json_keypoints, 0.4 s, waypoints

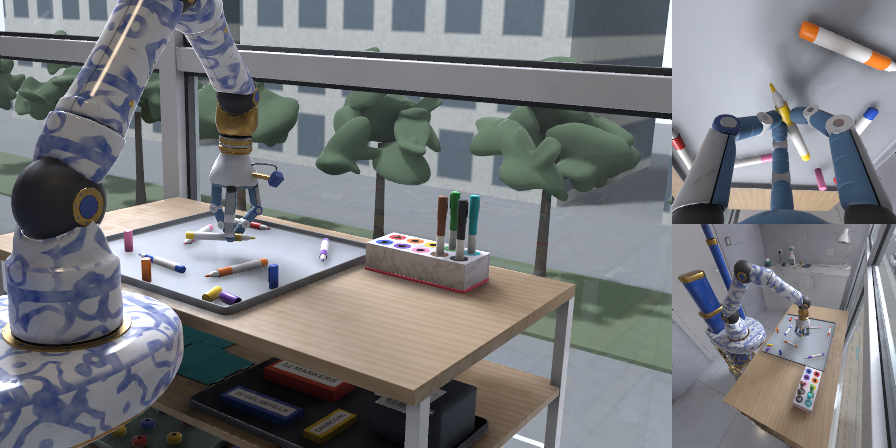R 482 207 828, -4 4 -100, -97 23 5, 7, tips 0 -11 143, 14 8 145, -6 -3 144. Base. Camera -383 -937 1222, 68 69 -25, 71 -70 2
{"arm": {"points": [487.1, 201.6, 948.0, 495.1, 203.8, 827.6, 469.3, 209.9, 828.9], "thumb": [0.0, -11.2, 142.9], "index": [13.9, 8.0, 145.5], "middle": [-6.1, -2.5, 143.9]}, "base": [0.0, 0.0, 0.000]}

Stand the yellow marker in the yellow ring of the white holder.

{"arm": {"points": [528.6, 173.8, 1009.8, 551.6, 132.5, 898.5, 523.9, 141.4, 893.4], "thumb": [0.0, 2.7, 134.8], "index": [-11.9, -7.1, 127.2], "middle": [19.3, -10.8, 124.5]}}
